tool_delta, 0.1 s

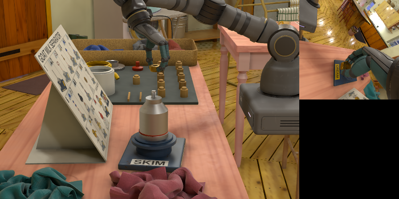R 17 326 1303, 0 100 0, 70 0 -72, 25, tips 12 19 105, 18 57 105, 3 57 105. Base. Camera 1343, 0 31 95, 100 0 0

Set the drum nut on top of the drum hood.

R477536499500500484486t500506498i500496499m500498499 B500500500
